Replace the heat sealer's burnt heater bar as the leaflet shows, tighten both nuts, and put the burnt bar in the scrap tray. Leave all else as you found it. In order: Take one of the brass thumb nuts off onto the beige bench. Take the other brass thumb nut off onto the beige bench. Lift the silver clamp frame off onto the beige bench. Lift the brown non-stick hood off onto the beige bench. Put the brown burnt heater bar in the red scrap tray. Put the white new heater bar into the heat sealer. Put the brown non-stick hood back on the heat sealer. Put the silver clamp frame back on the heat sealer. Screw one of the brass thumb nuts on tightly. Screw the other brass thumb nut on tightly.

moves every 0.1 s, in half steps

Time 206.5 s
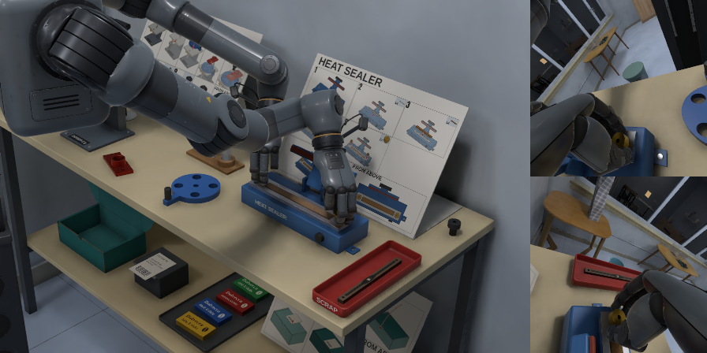C530 R542732617501600500522500402020t515529623i525566625m506564624r486543557e482662573 L500732657501600500507500600020t518472623i525435624m506435624r486457557e428642695

R504502497498422500500t501498500i500503500m500502500e513542407 L500504500500422500500t500501500i500497500m500497500
R499502496500408500500t501492500i501508500m500508500r500499503 L496502499500408500500t499506500i501494500m500494500r500501503
R493502497498420502500t501492500i501506500m500508501r500498506 L495498497498420500500t499507500i501493500m500494500r500502506e454474530
R497502496498434502500t501494500m500505501r500498507 L495498497498434500500m500495501r500503507
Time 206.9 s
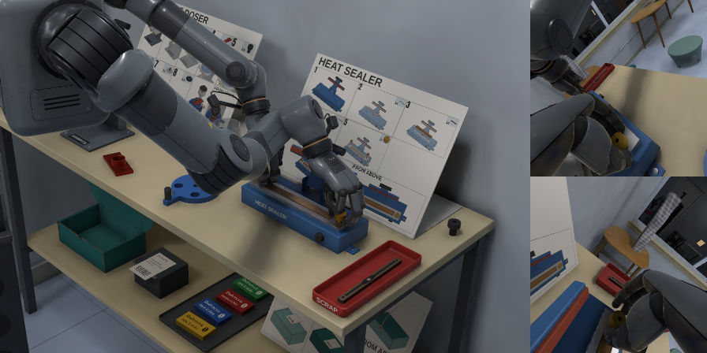C530 R543732617500600500575500433034t516521624i526572625m506571624r487542560e484669554 L500733657499600501448499585031t518477623i526429624m506429624r487458559e418638702

R502502500500440502500t501499500r500499506 L498500500498440498500i500498501r500501506e460504513
R502502500500440502500r500499504 L499502496498442498500r500500504
R500500500500440500500 L497500494498442500500t499500500
R499500496500440500500 L498498498500440500500
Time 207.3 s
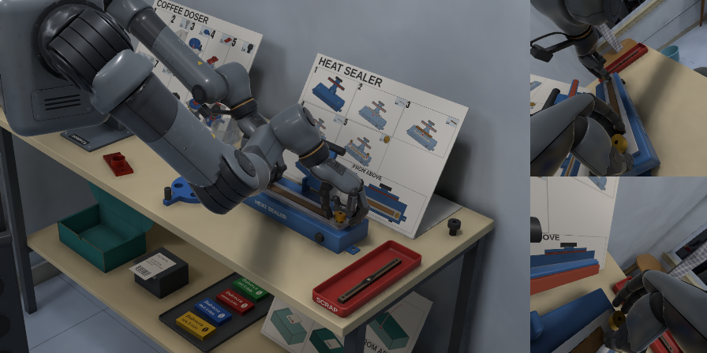C530 R543732617500600499597500474036t517520623i526573625m506573625r487540566e487669540 L499733657499600499416500555036t517480623i526427625m506427625r487459566e407643703

R499500496500436502500 L500500500502434500500r500500501
R502502498500418502500 L502502500502416500500
R502502500502400502500 L502502502502396500500
R502500500502392502500e538440435 L501500504502388498500e470600408
